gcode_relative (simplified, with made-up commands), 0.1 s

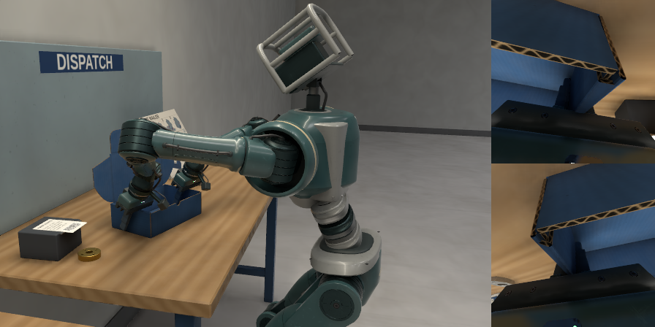R 516 -91 32, 46 -5 -89, 12 99 1, 10. L 546 153 23, 44 -5 -90, 12 99 0, 14. Base. Camera -275 1167 515, 38 -90 -23, -92 -40 2

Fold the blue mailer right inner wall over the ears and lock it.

T1 G91 G1 X0.1 Y0.0 Z-3.6 A0.0 B0.0 C0.0 S9.4
